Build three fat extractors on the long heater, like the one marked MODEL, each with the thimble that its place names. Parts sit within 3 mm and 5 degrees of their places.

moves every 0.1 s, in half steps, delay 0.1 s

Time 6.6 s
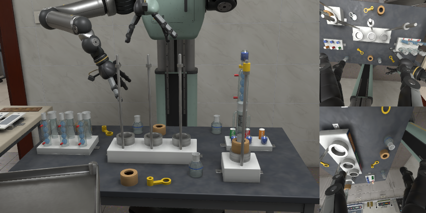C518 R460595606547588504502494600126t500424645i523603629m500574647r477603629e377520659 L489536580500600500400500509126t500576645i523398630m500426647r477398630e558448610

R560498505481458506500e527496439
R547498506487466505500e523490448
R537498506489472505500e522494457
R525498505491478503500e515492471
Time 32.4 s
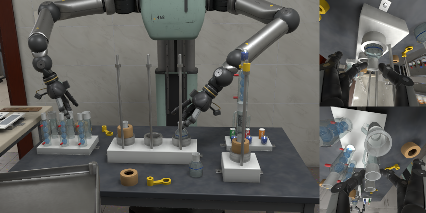C518 R400616604534594503492499600027t500477644i523594637m500521645r477591639e374514668 L520617566434575490516501401024t500522644i523423645m500480646r477411640e625525607

Ri500496503 L502500501t500507500i500492496m500492500r500495497
Ri500494504r500499500 Lt500507500i500483491r500493495
Lt500504500i500485492r500491493
R502496501i500499500 L502494501i500487491
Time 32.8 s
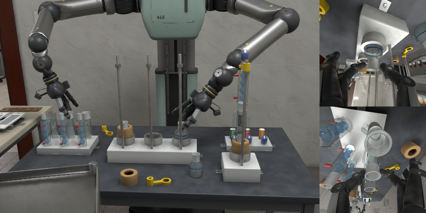C518 R400616604534594503492499600027t500477644i523588641m500521645r477589640e374514668 L520617566435575490516501401035t500528645i523415641m500475646r477408638e625526607

R502492501i500501499 L502484501i500490492r500493494
R502482501i500499500 L503472502i500492493r500493494
R501466503i500497502 L504452505i500494496r500493494e510472500
R503448502500502500500 L508432510502498501500r500496496e518460502
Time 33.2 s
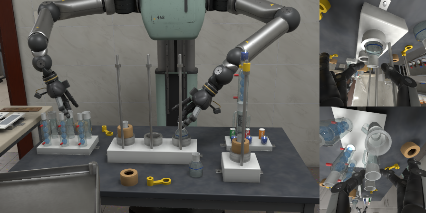C518 R400615604534594503492499600027t500477644i523585642m500521645r477584643e374513668 L520614566435575490516501401039t500529645i523401632m500472646r477402633e626524607

R506428499500506500500i500497501 L516418518506496499500r500498498
R509412494500510500500i500499500 L522408527509492497500r500499499
R513402485500516500500 L527402531515488496500
R519402476500524500500i500497501 L531402533522484496500
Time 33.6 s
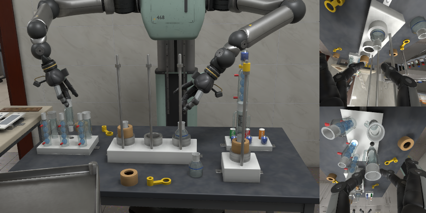C518 R400600603534594501497500600027t500477644i523582644m500521645r477584643e372509672 L523597569435576490520504402039t500529645i523398629m500472646r477398630e632515610

R524408468500532500500 L530404528525480495500
R530416463500534500500 L528408516527480492500
R537422453501536498500 L526410498528480490500e499444494
R539428447501538498500 L521414476530480491500
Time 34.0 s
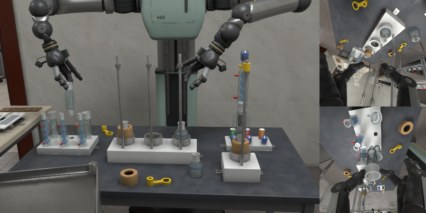C518 R405581596533594493519500598027t500477644i523579644m500521645r477584643e372506672 L529576575440579494534519408039t500529645i523398629m500472646r477397629e638505614

R544434443500538500500 L517422454531482490500
R548440443500538500500 L514434437531482487500
R557446445500536500500 L510442422529482486500
R564454449500536500500 L505448414526482486500
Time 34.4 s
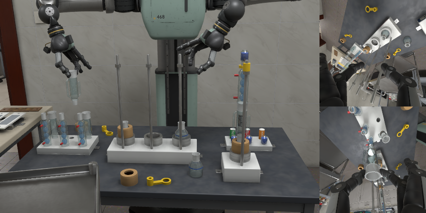C518 R414566583530594485546500589027t500477644i523579645m500521645r477584643e374503664 L533560566446584504549536420039t500529645i523398629m500472646r477397629e631494609

R573462458500538500500 L502452409523480484500
R581470466500538500500e520418460 L497456408520480482500e382430453
R588482478498536499500e522414461 L492462412514482480500e370420467
R598490487498542499500e529426454 L489466417505482482500e364438472
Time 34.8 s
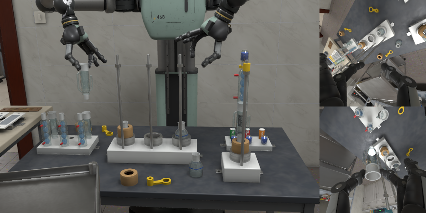C518 R429559573525594478567500574027t500477644i523579645m500521645r477584643e378499653 L534550546454588514564543436039t500529645i523398629m500472646r477397629e611483598

R598506502500540500500e533464445 L485482429501484484500e369474476
R594522508500534500500e533490440 L485502441500486486500
R584534509501528498500e536500440 L485530458497486486500
R570544507501522498500e536506444 L490556476495486487500
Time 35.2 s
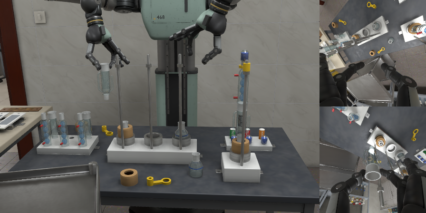C518 R449560571517594471586501552027t500477644i523579645m500521645r477584643e384489642 L531546530463592512575537446039t500529645i523398629m500472646r477397629e585474593

R558550508498514499500 L497580493492482483500
R540548508498508499500 L504594505488478482500
R523544506 L502600511482478483500
R512538503500502500500 L501602513481478485500
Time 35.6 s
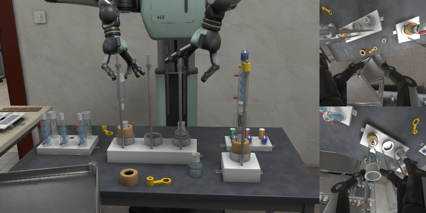C518 R461571572514594469591500541027t500477644i523579645m500521645r477584643e390491633 L530562526474597503586525455039t500529645i523398629m500472646r477397629e584482591

R503530502 L499602512479482488500
R501520503 L499604509475486490500
R501510503 L502606508476490493500e518550498
R501504503 L502604508476496496500
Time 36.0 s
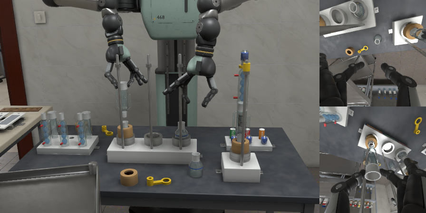C518 R463578572513594469592500540027t500477644i523579645m500521645r477584643e391495631 L530585528485598485593509465039t500529645i523398629m500472646r477397629e591494590

R501502503 L503600507481498496500
L503598507484498499500
L502586504488500499500
L502572504491500499500
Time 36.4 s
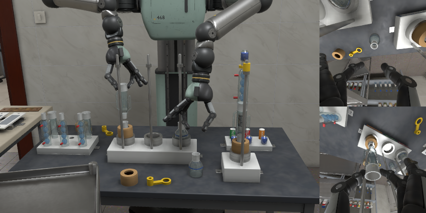C518 R462579572514594469592500540027t500477644i523579645m500521645r477584643e391496631 L530607529488595471594502467039t500529645i523398629m500472646r477397629e592505590

L502552501
L502540504e481520499
L502526501e486514500
L499514502
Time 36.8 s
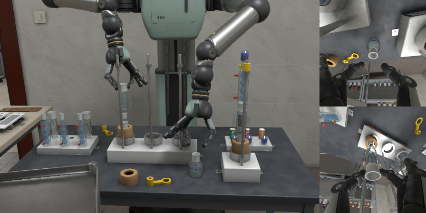C518 R462579572514594469592500540027t500477644i523579645m500521645r477584643e391496631 L530621529489594468595500467039t500529645i523398629m500472646r477397629e590513590

L503508502
L502502501
hold
hold
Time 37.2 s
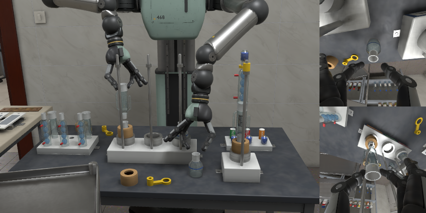C518 R462579572514594469592500540027t500477644i523579645m500521645r477584643e391496631 L530623529489594468594500467039t500529645i523398629m500472646r477397629e589515590

hold
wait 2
L502496504
hold
hold
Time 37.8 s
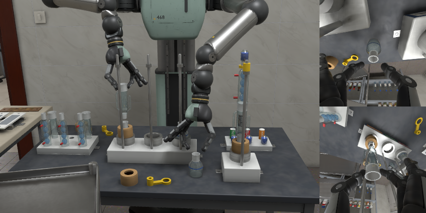C518 R462579572514594469592500540027t500477644i523579645m500521645r477584643e391496631 L530623529489594468594500467039t500529645i523398629m500472646r477397629e589515590

hold
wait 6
R502504501500504500500 L502512501
R500510500501506498500 L502526501t500499500m500501500
R500514500501508498500 L502532501t500496500m500504500
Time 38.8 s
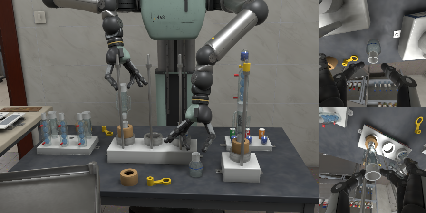C518 R462580572513594469592500539027t500477644i523579645m500521645r477584643e391496631 L530625529489594468594500467039t500529645i523398629m500472646r477397629e589515590

R500512500500508500500 L500530500m500508500
R502516501 L501522503t500496500m500504500
R502516501 L502510501t500496500m500504500
R502510501 Lt500496500m500504500
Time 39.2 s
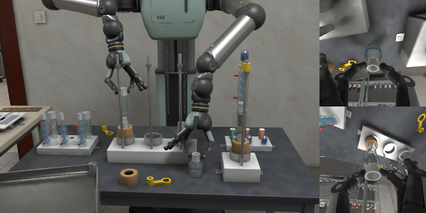C518 R462584572512594469594500535027t500477644i523579645m500521645r477584643e392498630 L530631529489594468594500467029t500525645i523398629m500478646r477397629e587520590

Lt500496500
Lt500498500
Lt500491497i500504503m500515495r500503503
L501496503t500483493i500506505m500526488r500506505
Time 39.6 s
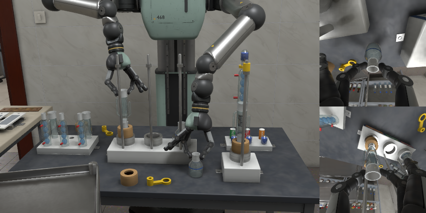C518 R462585572512594468594500535027t500477644i523579645m500521645r477584643e392499630 L530631528489594468594500467023t500522645i523398629m500481646r477398629e587520590

R502504501 L501484503t500482492i500506505m500526487r500506505
R502510501t500521492i500499500m500470486r500504498 L502468501t500483493i500506505m500524489r500506505
R503512502t500507498m500489497r500501499 L502454501t500484495i500506505m500522491r500506505
R503508502t500499500i500501500m500500501r500499500 L502442504t500485495i500507505r500506505
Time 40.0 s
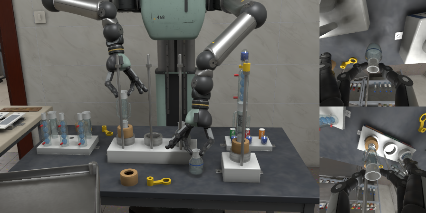C518 R462587572512594469594500535027t500477644i523578645m500522645r477585642e392499630 L530627528489594467594500467019t500520644i523405635m500483645r477404635e588518590

R502504501i500501500m500501500 L502420504i500507504r500506504e511448495
Rt500499500r500500501 L502402504t500487495i500505503m500521491
Rm500500499r500502499 L501388503500502500500t500488496i500506503m500519492r500503502
Rt500497500i500504498m500502500r500504498 L502388501t500489496i500507504m500517493r500504502
